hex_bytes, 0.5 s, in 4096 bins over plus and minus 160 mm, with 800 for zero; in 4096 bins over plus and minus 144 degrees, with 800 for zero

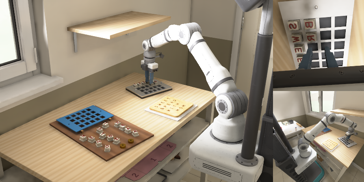R 75 775 1935, 0 100 0, 59 0 -81, 29. Base. Camera 834, 0 40 92, 100 0 0

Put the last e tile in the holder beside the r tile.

24CB2F7767FD7FE7C9BD1800800800
